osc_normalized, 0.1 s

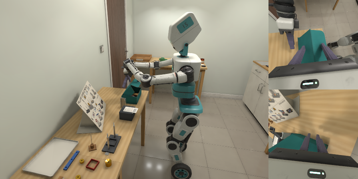R 637 -130 102, 26 54 -80, 7 -84 -54, 27. L 513 -75 199, -13 -50 -86, -99 7 11, 75. Base. Camera 250 1441 810, 15 -89 -42, -99 -16 -1

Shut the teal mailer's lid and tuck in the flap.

[-0.012, 0.059, -0.064, 0.012, 0.012, 0.003, 0.57, 0.000, 0.000, 0.000, 0.000, 0.000, 0.000, -0.16, 0.000, 0.000, 0.000]
